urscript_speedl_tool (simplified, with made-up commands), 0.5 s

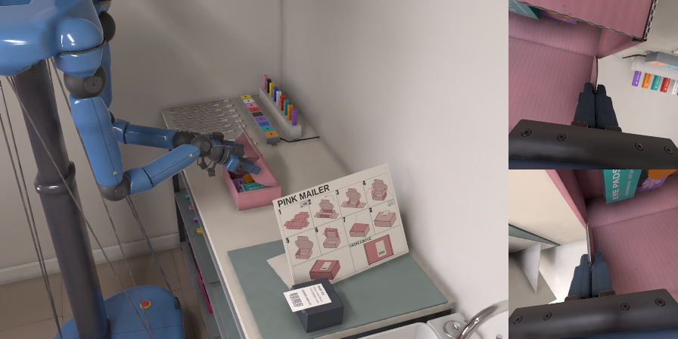R -18 1078 1681, 81 55 21, -23 -4 97, 7. L -83 1100 1874, 89 32 33, -36 4 93, 6. Base. Camera 1238, -1 54 84, 100 2 0

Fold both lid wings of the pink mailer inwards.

right: speedl(in_tool([0.040, -0.006, -0.003, -0.04, -0.35, -0.04]), a=5)
right: rq_move(244)
left: speedl(in_tool([0.036, 0.006, -0.007, 0.05, -0.35, 0.02]), a=5)
left: rq_move(255)
set_base([0.000, 0.000, 0.000])
